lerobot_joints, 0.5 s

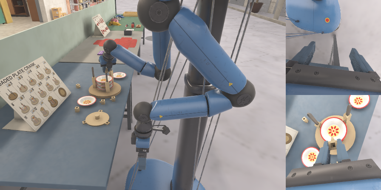R joints 10 -13 132 -26 -94 -138, 388 -372 196, 28 -50 -82, -87 -49 0, 22. L joints 1 -54 134 0 -80 -1, 115 216 62, 0 0 -100, 0 100 0, 94. Torso joints 717. Base. Camera 90 778 681, 4 -86 -50, -100 -6 1
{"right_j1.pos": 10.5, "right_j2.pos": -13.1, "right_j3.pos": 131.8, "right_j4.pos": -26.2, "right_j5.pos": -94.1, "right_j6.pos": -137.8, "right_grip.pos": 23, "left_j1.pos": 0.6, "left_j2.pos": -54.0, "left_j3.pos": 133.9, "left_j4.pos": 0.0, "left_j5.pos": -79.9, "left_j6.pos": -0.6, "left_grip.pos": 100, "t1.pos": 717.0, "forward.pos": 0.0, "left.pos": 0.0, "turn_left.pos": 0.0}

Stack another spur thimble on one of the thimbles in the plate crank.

{"right_j1.pos": 10.5, "right_j2.pos": -16.0, "right_j3.pos": 123.4, "right_j4.pos": -26.3, "right_j5.pos": -83.9, "right_j6.pos": -132.8, "right_grip.pos": 17, "left_j1.pos": 0.6, "left_j2.pos": -54.0, "left_j3.pos": 133.9, "left_j4.pos": 0.0, "left_j5.pos": -80.0, "left_j6.pos": -0.6, "left_grip.pos": 100, "t1.pos": 717.0, "forward.pos": -0.1, "left.pos": -0.2, "turn_left.pos": 0.0}
